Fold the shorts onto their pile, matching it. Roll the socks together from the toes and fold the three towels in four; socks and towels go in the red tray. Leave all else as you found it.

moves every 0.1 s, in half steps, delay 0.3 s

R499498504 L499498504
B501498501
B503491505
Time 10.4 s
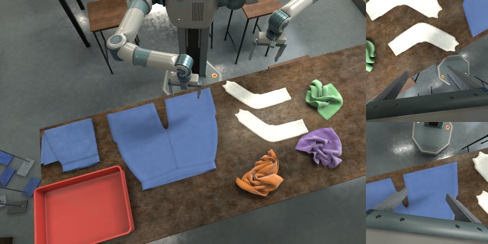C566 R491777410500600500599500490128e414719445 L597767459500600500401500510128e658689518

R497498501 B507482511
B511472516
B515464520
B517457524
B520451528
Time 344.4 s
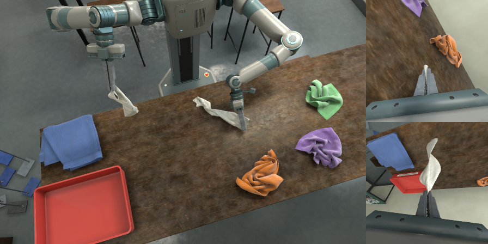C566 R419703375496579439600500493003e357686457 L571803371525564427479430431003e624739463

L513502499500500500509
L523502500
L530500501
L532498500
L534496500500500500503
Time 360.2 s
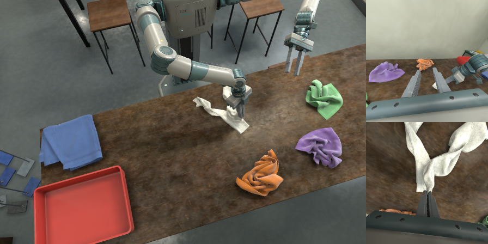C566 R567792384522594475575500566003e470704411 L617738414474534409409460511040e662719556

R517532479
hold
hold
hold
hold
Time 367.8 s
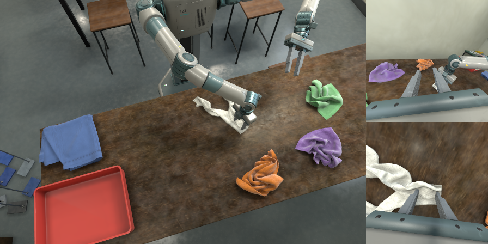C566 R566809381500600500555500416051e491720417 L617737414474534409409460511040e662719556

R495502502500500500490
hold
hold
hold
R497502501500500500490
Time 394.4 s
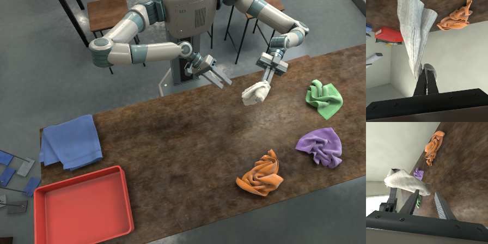C566 R541745405575557467448582523052e407693415 L575727383460511409590524463005e648762502

R484494502
L499498502
hold
hold
hold
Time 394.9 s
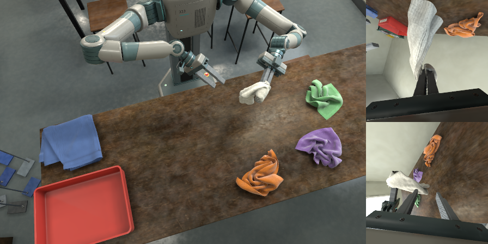C566 R533743405575557467448582523060e399692419 L575727383460511409583545468005e647765501

hold
R499498504 L499496504
R498498506 L498496506
hold
hold
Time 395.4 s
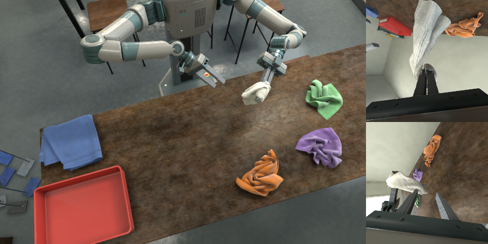C566 R533743405575557467448582523060e399692419 L575727383460511409583545468005e647765501

hold
hold
R499498502
hold
hold
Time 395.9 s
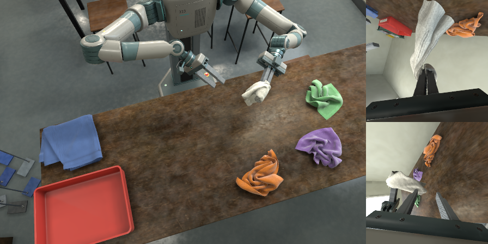C566 R533743405575557467448582523060e399692419 L575727383460511409583545468005e647765501

hold
hold
hold
hold
hold
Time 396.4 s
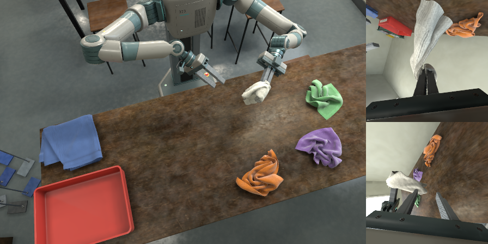C566 R533743405575557467448582523060e399692419 L575727383460511409583545468005e647765501

hold
hold
hold
hold
hold
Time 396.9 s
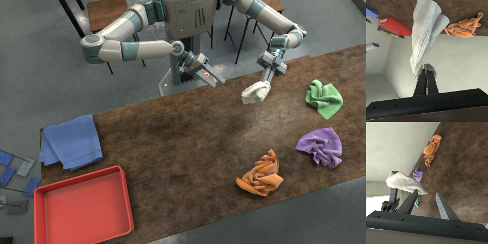C566 R533743405575557467448582523060e399692419 L575727383460511409583545468005e647765501

hold
hold
hold
hold
hold
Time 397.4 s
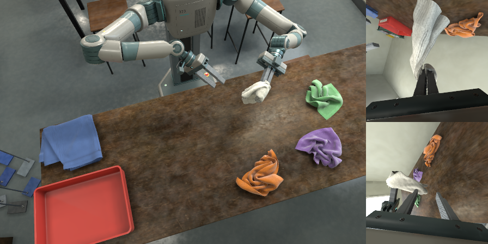C566 R533743405575557467448582523060e399692419 L575727383460511409583545468005e647765501

hold
hold
hold
hold
hold
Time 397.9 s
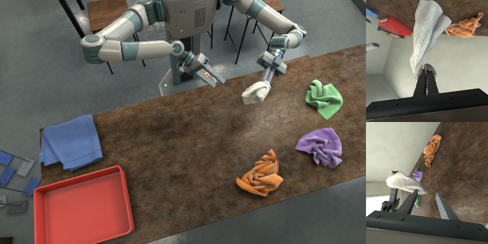C566 R533743405575557467448582523060e399692419 L575727383460511409583545468005e647765501

hold
hold
hold
hold
hold
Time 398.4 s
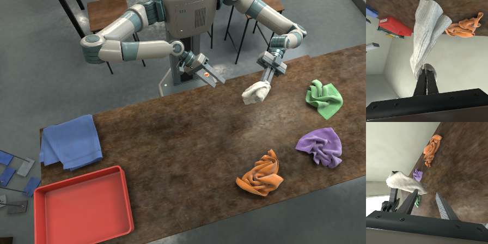C566 R533743405575557467448582523060e399692419 L575727383460511409583545468005e647765501

hold
hold
hold
hold
hold
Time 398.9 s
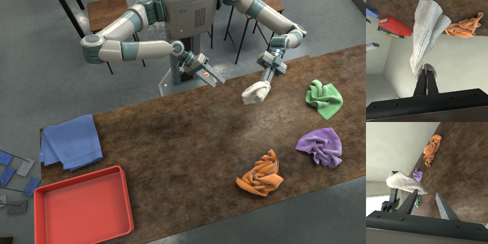C566 R533743405575557467448582523060e399692419 L575727383460511409583545468005e647765501

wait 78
L500504504513498509500
L502510505526496516500e504482491
L503514508534496522500
L505516508536496523500
L505518510538496523500
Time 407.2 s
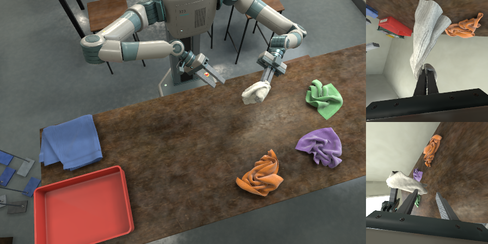C566 R533743405575557467448582523060e399692419 L575727383460512409583547469005e647765501

L503514510537494525500
L502510507534490534500
L499502504531484546500
L499500502530480555500
L497498501529478558500
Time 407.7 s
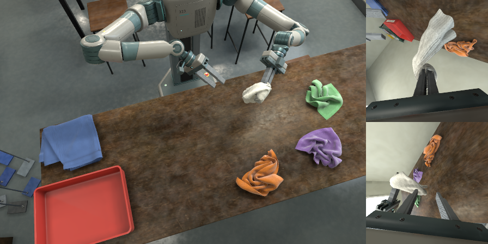C566 R533743405575557467448582523060e399692419 L577731385459529414573567488005e647759498

L499498502527476558500
L497498501527476558500e485520488
L499498502528478556500
L499496502529478558500
L499498504529478558500
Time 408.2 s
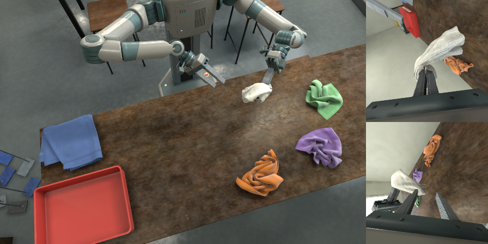C566 R533743405575557467448582523060e399692419 L577732385459533415540590515004e644763495

L497498501529478558500
L499498502527478558500
L499498502527476558500
L499500504529476558500
L497498503527478553500
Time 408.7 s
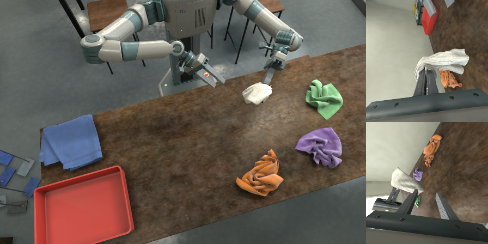C566 R533743405575557467448582523060e399692419 L577732385459533415493592539004e641767493

L497496501518486537500
hold
L499498502502498505500
hold
hold
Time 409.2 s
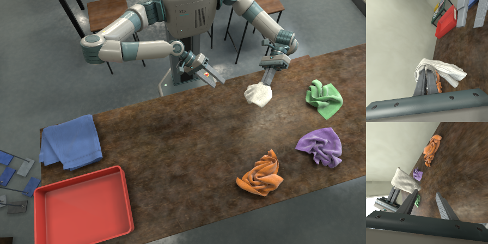C566 R533743405575557467448582523060e399692419 L577732385459533415451571551004e636772490

hold
hold
L499498502
L501498503
hold
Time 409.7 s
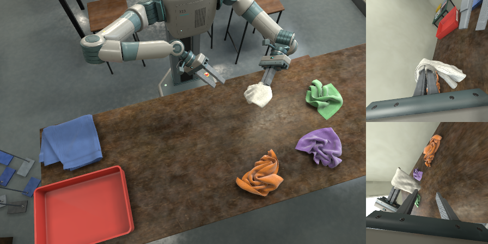C566 R533743405575557467448582523060e399692419 L577732385459533415449569551004e636773489

hold
hold
hold
hold
hold
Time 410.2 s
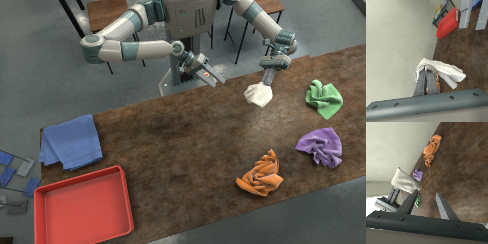C566 R533743405575557467448582523060e399692419 L577732385459533415449569551004e636773490

hold
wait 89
R514478486505502491508
R530458471513504484516
R542444458518504477500e516504493
R544442457518504477508
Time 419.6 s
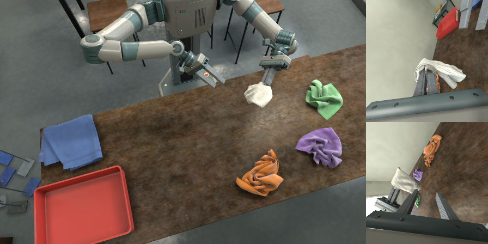C566 R533743405575557467448582523061e399692419 L577732385459533415449569551004e636773490

R544440457518504477500
R544440457518506477508
R543440456518506475500e525512486
R539444459516506476500e527510487
R528458472511504483500
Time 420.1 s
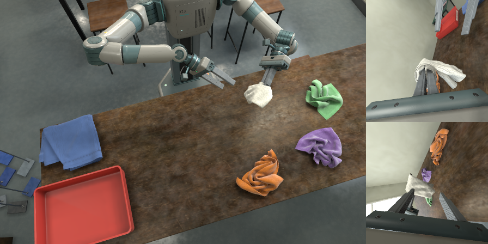C566 R543731396583548472462585536093e401693418 L577732385459533415449569551004e636773490

hold
hold
hold
hold
hold
